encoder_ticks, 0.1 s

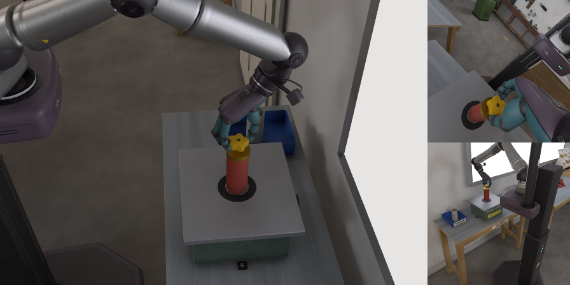R joints 24 64 27 63 150 -95 -2, 539 -132 308, 0 0 -100, -99 -12 0, 38, tips 14 19 124, 24 73 126, 6 72 125, -10 43 56, -22 42 51. Torso joints 873. Camera 338 -938 1098, 13 71 -69, 98 -19 -1
2319,2781,2355,2767,3754,964,2027,38,14,19,124,24,73,126,6,72,125,-10,43,56,-22,42,51,873

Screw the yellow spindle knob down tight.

2323,2785,2356,2756,3766,958,2048,45,15,15,124,24,77,126,6,76,125,-10,43,56,-21,41,52,873
